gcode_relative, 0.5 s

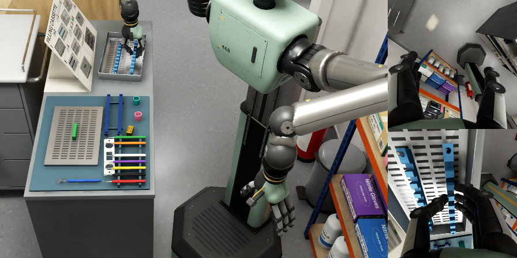R 52 -646 51, -5 7 -100, -74 66 9, 8, tips 0 -16 144, 23 11 146, 0 10 146, -23 9 146. L 422 397 351, 0 0 -100, 0 -100 0, 126, tips 0 76 145, 23 -74 147, 0 -74 147, -23 -74 147. Base. Camera 1143 795 1487, -50 -47 -73, -74 67 6

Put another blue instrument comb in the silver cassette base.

T1 G91 G1 X0.1 Y-0.3 Z-8.1 A0.0 B0.0 C0.0 S0.0
